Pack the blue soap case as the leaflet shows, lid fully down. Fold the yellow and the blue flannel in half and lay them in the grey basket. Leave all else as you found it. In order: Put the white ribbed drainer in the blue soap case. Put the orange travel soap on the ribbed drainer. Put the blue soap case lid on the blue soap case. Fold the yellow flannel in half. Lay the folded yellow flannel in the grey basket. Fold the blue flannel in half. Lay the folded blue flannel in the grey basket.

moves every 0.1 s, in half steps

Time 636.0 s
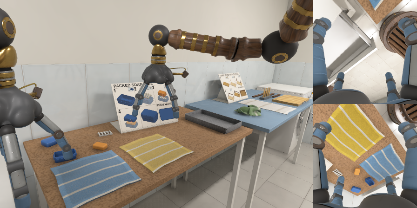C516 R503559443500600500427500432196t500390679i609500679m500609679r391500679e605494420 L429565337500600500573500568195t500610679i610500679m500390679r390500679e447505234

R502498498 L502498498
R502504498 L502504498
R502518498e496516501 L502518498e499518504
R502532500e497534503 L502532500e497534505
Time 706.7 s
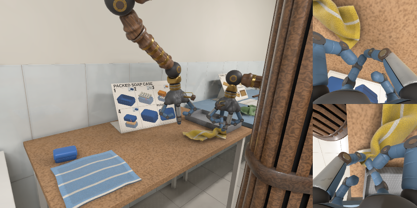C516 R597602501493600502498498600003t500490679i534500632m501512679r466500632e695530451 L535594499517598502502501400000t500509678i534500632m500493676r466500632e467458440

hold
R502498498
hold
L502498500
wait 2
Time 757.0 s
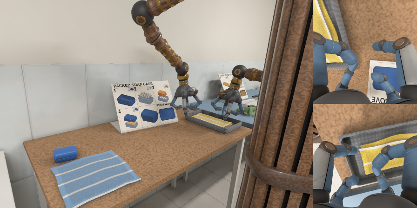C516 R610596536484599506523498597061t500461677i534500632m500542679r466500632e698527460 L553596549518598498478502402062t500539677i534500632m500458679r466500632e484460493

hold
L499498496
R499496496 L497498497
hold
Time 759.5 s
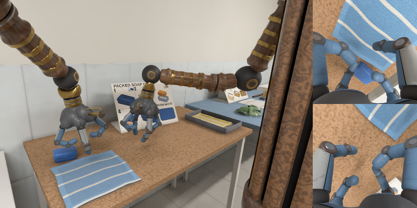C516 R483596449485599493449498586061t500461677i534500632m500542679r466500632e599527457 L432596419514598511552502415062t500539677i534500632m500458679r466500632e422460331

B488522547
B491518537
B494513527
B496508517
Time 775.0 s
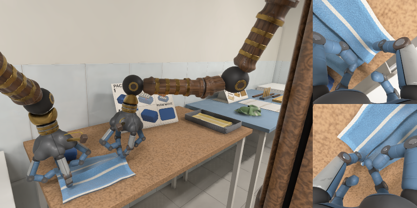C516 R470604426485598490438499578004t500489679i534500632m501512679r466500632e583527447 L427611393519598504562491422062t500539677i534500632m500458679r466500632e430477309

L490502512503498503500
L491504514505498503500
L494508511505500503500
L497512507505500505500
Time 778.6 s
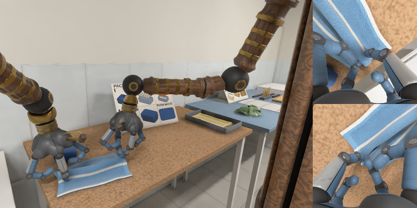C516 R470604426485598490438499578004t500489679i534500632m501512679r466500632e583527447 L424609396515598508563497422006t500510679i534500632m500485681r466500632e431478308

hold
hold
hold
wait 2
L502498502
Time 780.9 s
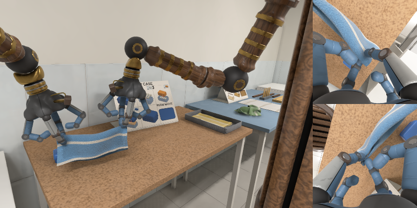C516 R472570423483598495463499593003t500489679i534500632m502512679r466500632e583527447 L423578403528595513538502407005t500511679i534500632m499486680r466500632e424461304

L501498506500502500500
R504498499 L504498499
hold
hold
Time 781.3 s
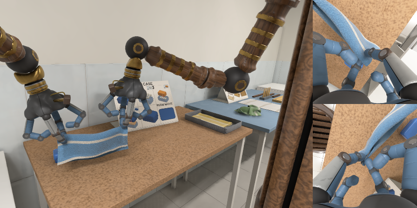C516 R472570423484599495464499593003t500489679i534500632m502512679r466500632e583527446 L423578404528595513537501407005t500511679i534500632m499486680r466500632e424461305

hold
hold
hold
hold
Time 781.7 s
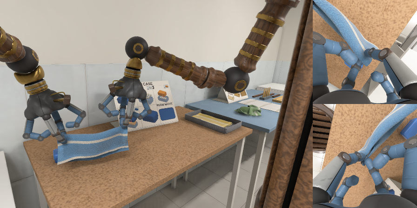C516 R472570423484599495464499593003t500489679i534500632m502512679r466500632e583527446 L423578404528595513537501407005t500511679i534500632m499486680r466500632e424461305

hold
hold
hold
hold
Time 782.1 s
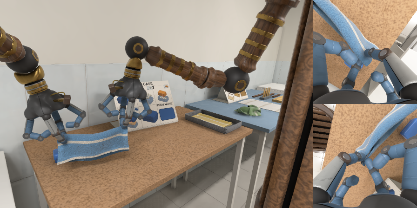C516 R472570423484599495464499593003t500489679i534500632m502512679r466500632e583527446 L423578404528595513537501407005t500511679i534500632m499486680r466500632e424461305

hold
hold
hold
B501497496
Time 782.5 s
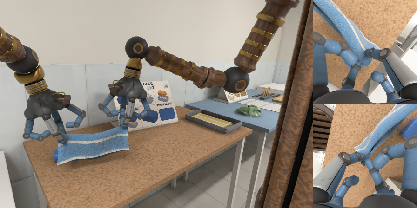C516 R472570423484599495464499593003t500489679i534500632m502512679r466500632e583527446 L423578404528595513537501407005t500511679i534500632m499486680r466500632e424461305

B503492487
B506486476
R506498507500500502500 B509479465
B511473455
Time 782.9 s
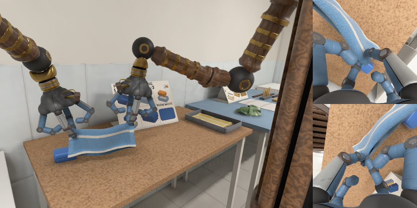C516 R479570435483599497471498596003t500489679i534500632m502511679r466500632e592527451 L428578419529595511531502405005t500511679i534500632m499486680r466500632e422462322

B512467447
B513463439
R505498495 B515459433
B516457428
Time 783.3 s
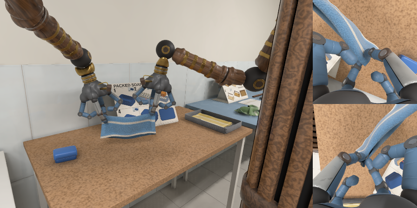C516 R502570468483598500489498599003t500489679i534500632m502511678r466500632e616528462 L449578462530595505513502401005t500511679i534500632m499486680r466500632e426461366

B516455424
B516453421
B516453421
B516454423
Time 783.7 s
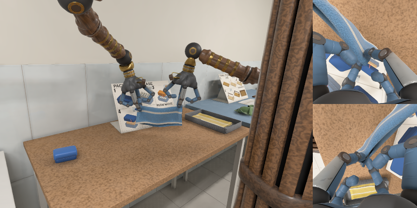C516 R539570502483598504512498599002t500489679i534500632m502511678r466500632e648528470 L486579508531595498489501401005t500511679i534500632m498486680r466500632e441461421

B515455426
B515458430
Lm502508496 B514462436
B513466444
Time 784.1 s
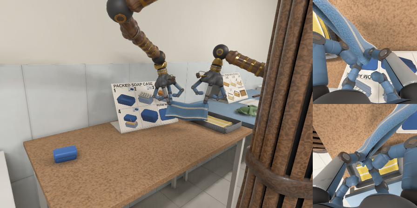C516 R580570525484598507533498594002t500489679i534500632m502510678r466500632e679527470 L530578542529595491468501405005t500511679i534500632m498487680r466500632e466461466

B511471452
Lt500496498 B509477461
B506484471
B504490482
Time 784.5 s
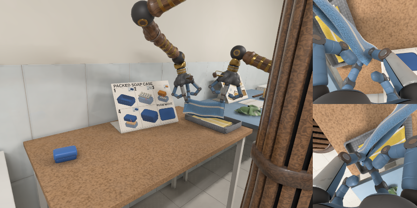C516 R605570534485598509544499590002t500489679i534500632m501510678r466500632e697527468 L557578557528595488457501410005t500511679i534500632m497487680r466500632e485461489

hold
hold
hold
hold
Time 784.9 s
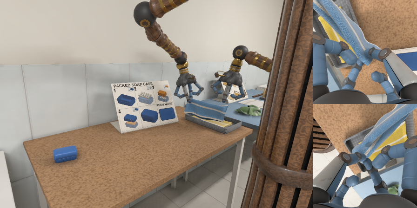C516 R606570534485598510545498589000t500490678i534500632m500507676r466500632e698527467 L559578558528595488456501410005t500511679i534500632m497487680r466500632e487461491

hold
hold
hold
hold
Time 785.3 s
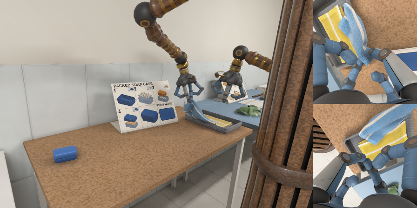C516 R607570535485598510545498589000t500490678i534500632m500507676r466500632e698527467 L560578558528595488456501410005t500511679i534500632m497487680r466500632e487461492

hold
hold
hold
hold
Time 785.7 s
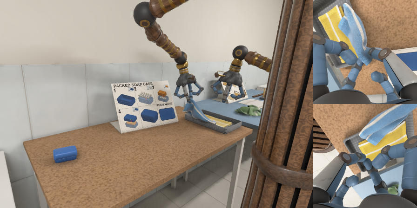C516 R607570534485598510545498589000t500490678i534500632m500507676r466500632e698527467 L559578558528595488456502410005t500511679i534500632m497487680r466500632e487461492

hold
hold
hold
hold
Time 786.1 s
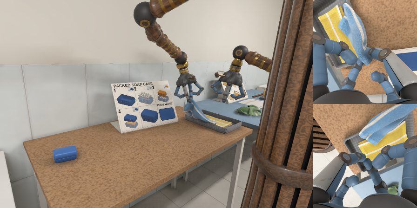C516 R607570534485598510545498589000t500490678i534500632m500507676r466500632e698527467 L559578558528595488456501410005t500511679i534500632m497487680r466500632e487461492

R516500499502494510500 L512478491503500505500
R529502502506486519500 L524458487506502511500
R537502500507484525500 L529446483507502515500
R537502500510482527500 L529446482507502515500
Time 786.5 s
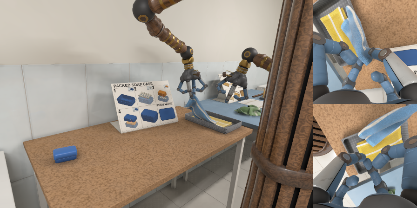C516 R612570535470595511536501593000t500490678i534500632m500507676r466500632e699531454 L563570556520598492455502411005t500511679i534500632m497487680r466500632e485456493

R533504503510482528500 L527448482507502513500e501460524
R528504504510482527500 L527450484507502513500
R524504505510482527500 L526450486507504513500
R522506508510482527500 L525450484507504515500
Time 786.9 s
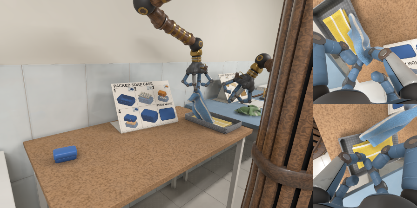C516 R617571537449585512523500597000t500490678i534500632m500507676r466500632e691534435 L568559553510599497453502412005t500511679i534500632m497487680r466500632e485447498

R520506508508482527500 L525448482508502517500
R516506509505482525500 L522448479508502517500
R513506512504482528500 L517448474508504517500e510460527
R509506514502482528500 L508448472508504517500e509460523
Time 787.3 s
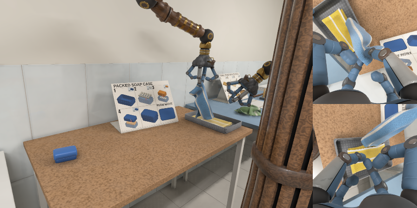C516 R619572539431572507509500600000t500490678i534500632m500507676r466500632e690534433 L572548549497600504451502413005t500511679i534500632m497487680r466500632e487439503

R505508515500482529500 L499450467507504515500e505462513
R501508516500480529500 L495454466507504515500e502464510
R498508517500480527500 L490454465510504516500e504464511
R494508518500482527500 L492456465510502516500e507468513
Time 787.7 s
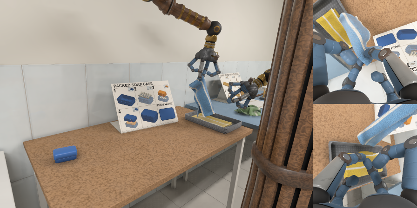C516 R618574543418557495494500600000t500490678i534500632m500507676r466500632e699533443 L570538542486598511448502414005t500511679i534500632m497487680r466500632e487431505

R493506516501484524500 L493460467507502515500e504470511
R496504511500488518500 L494466473505504513500e507474513
R497504505500494510500 L497480484504502507500e506484509
Le505496505
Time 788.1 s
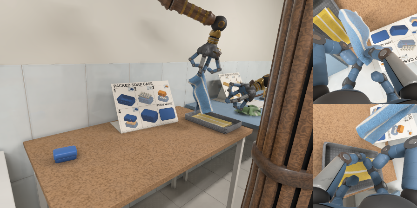C516 R616574546412547489487499599000t500490678i534500632m500507676r466500632e706531453 L568532538479597515447502415005t500511679i534500632m498487680r466500632e488425507

hold
L501498496
hold
Rt500491502m500507501
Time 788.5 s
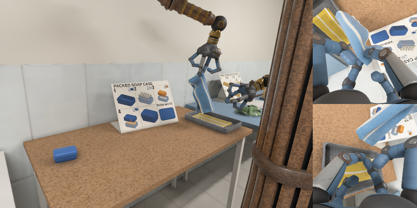C516 R616574545412547489487499599000t500490678i534500632m500507676r466500632e706531453 L568532538479597515447502415005t500511679i534500632m497487680r466500632e488426507

Rt500488502
Rt500488502 L502498498
Rt500488502m500507501
Rt500488501m500507500
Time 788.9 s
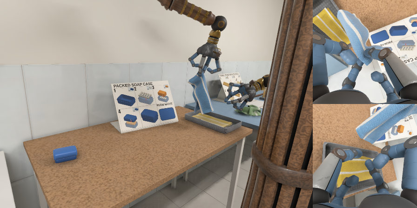C516 R616574546412547489487499599017t500477680i534500632m500514677r466500632e706531453 L568532538479597515447502415005t500511679i534500632m498487680r466500632e488426507

Rt500488501m500507500
Rt500488500m500507500
Rt500488500m500507500
Rt500488499m500507500
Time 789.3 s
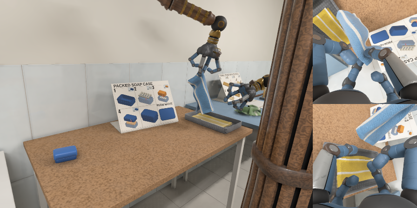C516 R616574545412547489487499599043t500460681i534500632m500522676r466500632e706531453 L568532538479597515447502415005t500511679i534500632m497487680r466500632e488426507

Rt500488499m500507500
Rt500489498m500507499
Rt500489498m500507500
Rt500492498m500508501
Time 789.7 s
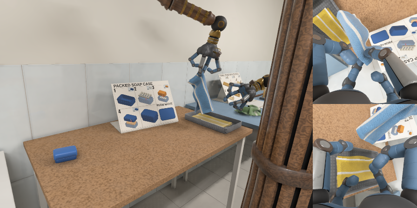C516 R616574546412547489487499599065t500446679i534500632m500530676r466500632e706531453 L568532538479597515447502415005t500511679i534500632m497487680r466500632e488426507

Rt500496498m500510502
Rm500510502
Rm500510501
Rt500497501m500510501
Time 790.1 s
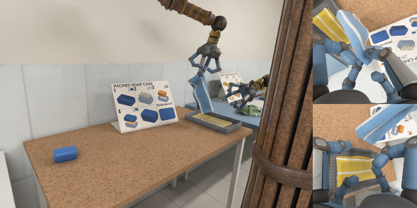C516 R616574546412547489487499599079t500444677i534500632m500542678r466500632e706531453 L568532538479597515447502415005t500511679i534500632m497487680r466500632e488426507

Rm500510501
Rm500511501
Rm500511501
Rm500510500
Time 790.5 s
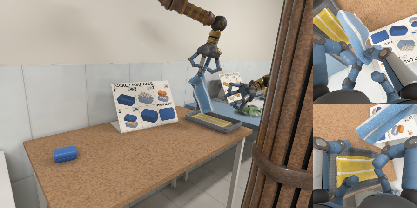C516 R616574546412547489487499599093t500441678i534500632m500554679r466500632e706531453 L568532538479597515447502415005t500511679i534500632m497487680r466500632e488426507

Rm500507500
hold
Rm500502500
hold
